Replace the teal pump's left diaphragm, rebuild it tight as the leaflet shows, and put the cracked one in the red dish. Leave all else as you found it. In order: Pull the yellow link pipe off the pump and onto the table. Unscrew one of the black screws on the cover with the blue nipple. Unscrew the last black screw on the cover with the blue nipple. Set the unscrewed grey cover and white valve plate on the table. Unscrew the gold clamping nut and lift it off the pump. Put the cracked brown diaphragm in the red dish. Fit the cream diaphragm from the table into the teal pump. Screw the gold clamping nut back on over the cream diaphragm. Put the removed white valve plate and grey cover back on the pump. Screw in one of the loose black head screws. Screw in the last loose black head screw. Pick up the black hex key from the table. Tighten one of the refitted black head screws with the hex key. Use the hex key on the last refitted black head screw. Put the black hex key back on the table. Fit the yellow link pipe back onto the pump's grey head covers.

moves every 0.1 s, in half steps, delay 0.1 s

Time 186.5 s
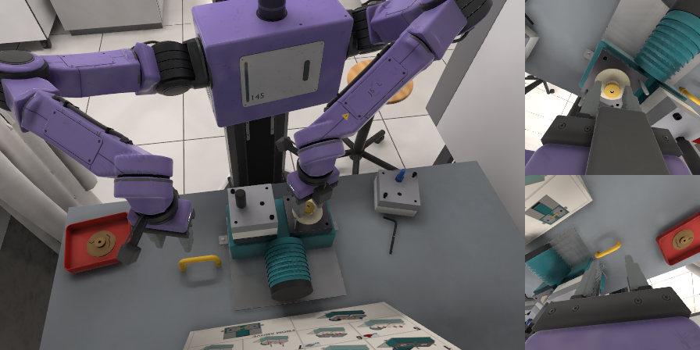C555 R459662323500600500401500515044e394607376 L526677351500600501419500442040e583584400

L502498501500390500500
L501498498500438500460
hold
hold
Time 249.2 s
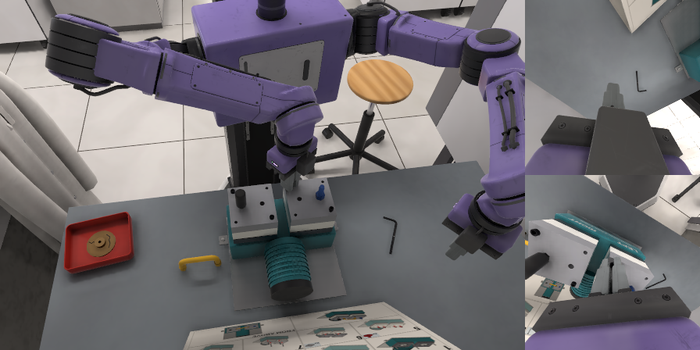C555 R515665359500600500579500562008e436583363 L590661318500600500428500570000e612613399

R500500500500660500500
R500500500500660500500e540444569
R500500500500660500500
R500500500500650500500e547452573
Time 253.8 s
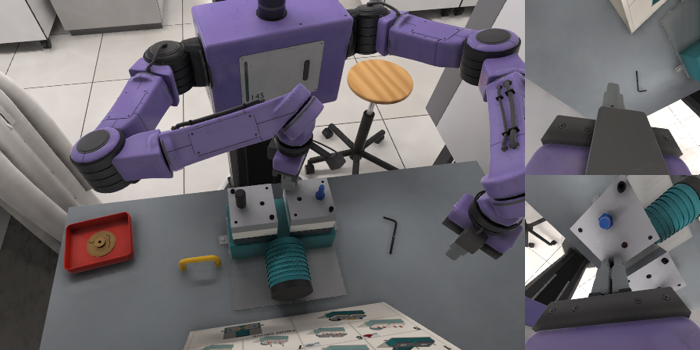C555 R515665359500600500455500411008e434625345 L590661318500600499428500570000e612613399

R500500500500658500500
R500500500502658501500e494440515
R500500500503658499500
R500500500501658498500e496440520
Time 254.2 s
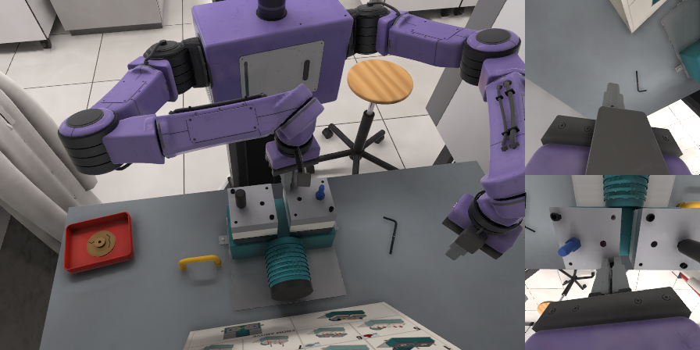C555 R515665359500600500402500479008e432614347 L590661318500600499428500570000e612613399

R500500500500660500500
R500500500500660500500e503438524
R500500500502660501500
R500500500502658501500e505440528
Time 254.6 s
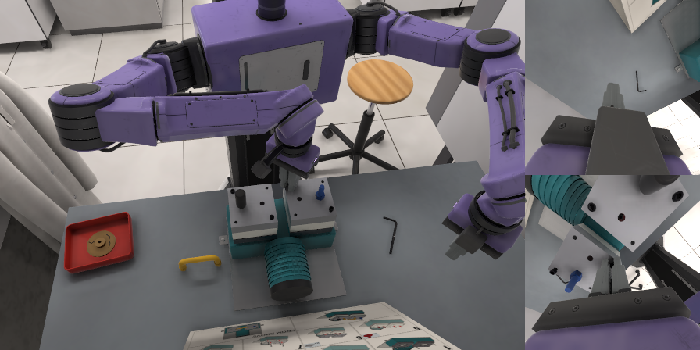C555 R515665359501600500423501563008e432604351 L590661318500600499428500570000e612613399

R500500500502658501500
R500500500500658500500e511438535
R500500500500660500500
R500500500500656500500e515440540
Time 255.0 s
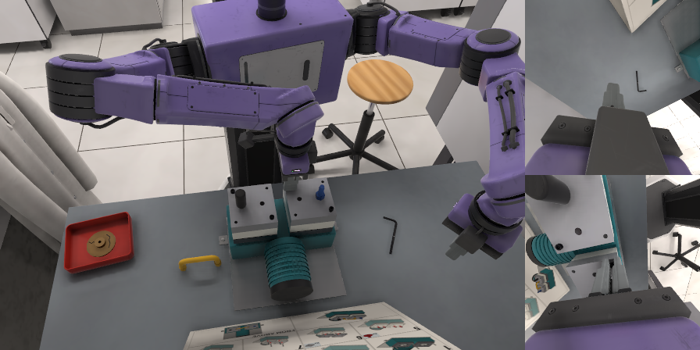C555 R515665359500600500501500600008e433594356 L590661318500600499428500570000e612613399

R500498500500638500500
R500498500500616500500
R500498500500600500500e515460531
R500498500500592500500
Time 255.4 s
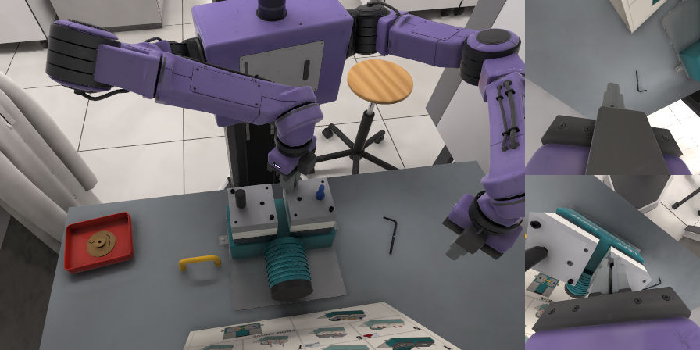C555 R515665359500600500570500572008e435585362 L590661318500600500428500570000e612613399

R500498500500590500500
R500498500500590500500e518466534
R500498500500590500500
R500498500500590500500
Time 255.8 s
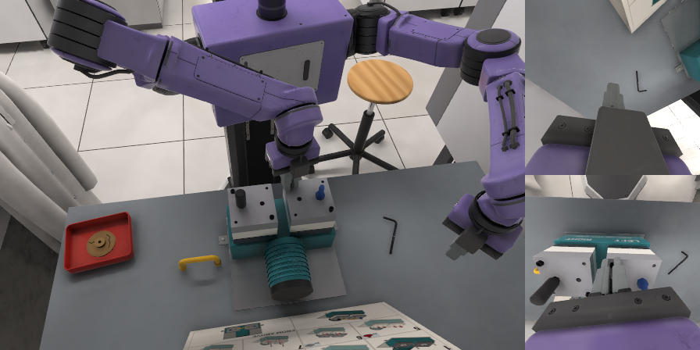C555 R515665359500600500596500528008e438578368 L590662318500600500428500570000e612613399

R500498500500590500500e522466539
R500498500500590500500
R500498500500590500500
R500498500500584500500e524472540
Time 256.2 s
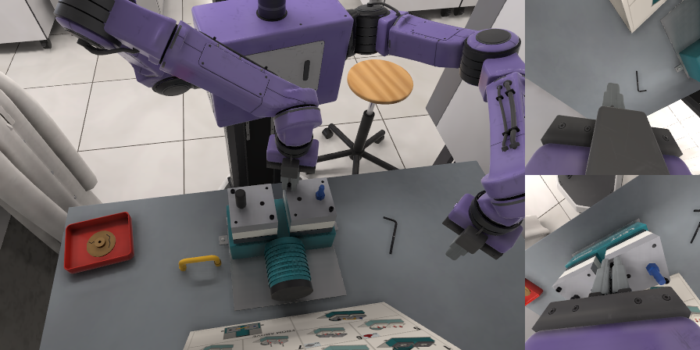C555 R515665359500600500597500477008e441573374 L590661318500600500428500570000e612613399

R500498500500560500500
R500498500500534500500
hold
hold
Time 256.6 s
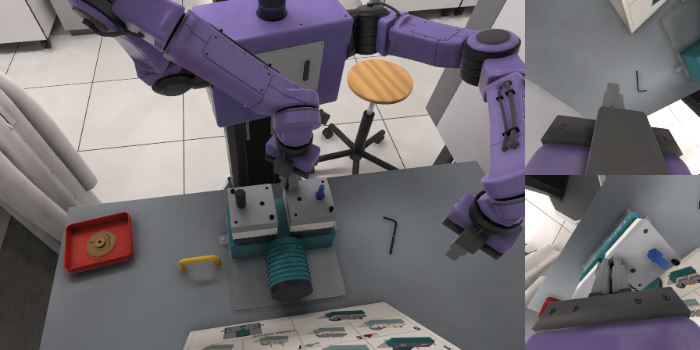C555 R515665359500600500585500447008e444569379 L590661318500600500428500570000e612613399

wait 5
R500496500
hold
hold
R500496500500500500511
hold
hold
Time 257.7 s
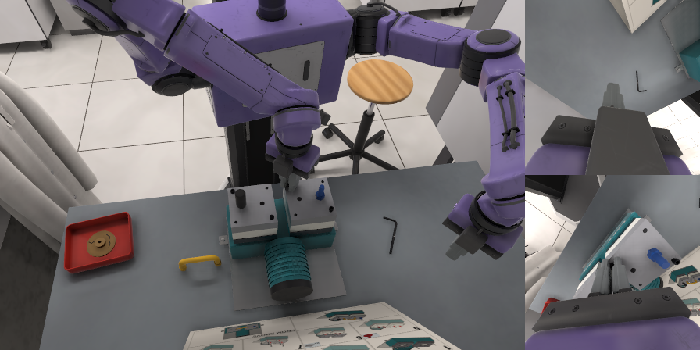C555 R515665359501600500585500447020e445569379 L590661318500600499428500570000e612613399

hold
R500500500
R500490500500496500500
R500480500500490500500
R504468497500464500500
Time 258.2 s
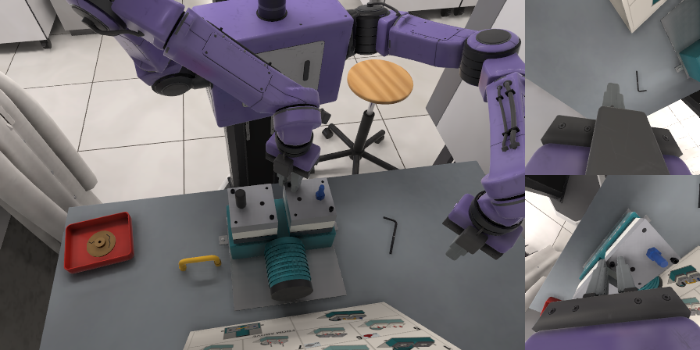C555 R515664359500600500585500447019e444569379 L590662318500600499428500570000e612613399

R507464495500436500500e477516474
R512466490500402500500e474530455
R516472488500380500500e476542444
R516476488500366500500e480550440
